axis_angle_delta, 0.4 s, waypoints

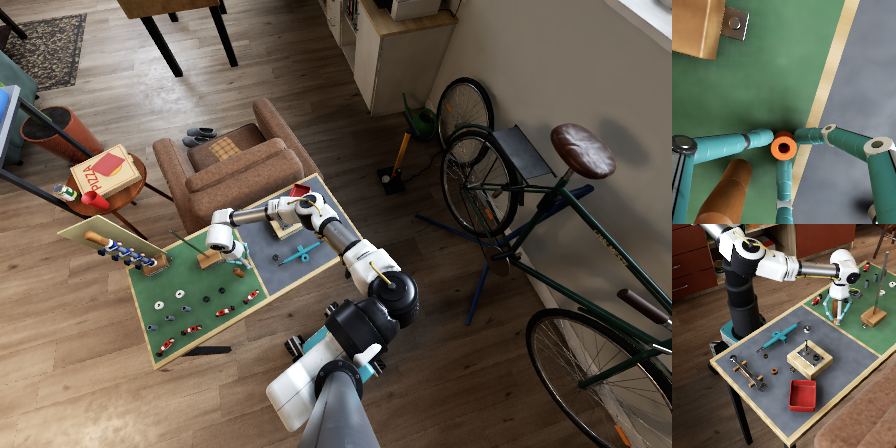R 560 63 14, 0 0 -100, -38 -93 0, 24, tips 0 -19 199, 16 9 199, -16 9 199. Camera 38 -42 1166, 32 -26 -91, -63 -78 0

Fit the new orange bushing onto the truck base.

position: 0.0 0.0 0.0; gripper: 0.6; thumb: 0.0 1.2 -0.4; index: -1.5 -0.9 -0.6; middle: 1.5 -0.9 -0.6
